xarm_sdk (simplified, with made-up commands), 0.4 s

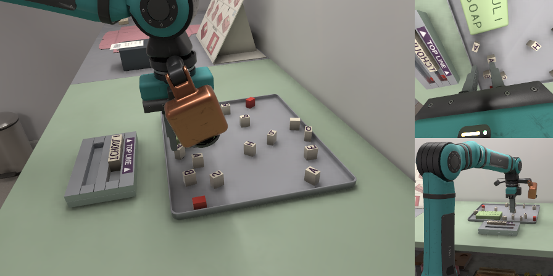R 672 -13 65, -1 0 -100, 97 24 -1, 26. Camera 769 -464 349, -10 85 -52, 99 7 -8
arm.set_servo_cartesian([672.2, -12.6, 64.8, -179.7, 0.0, 104.0])
arm.set_gripper_position(201)

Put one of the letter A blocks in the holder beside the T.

arm.set_servo_cartesian([692.0, -9.6, 52.6, -180.0, 0.0, 103.9])
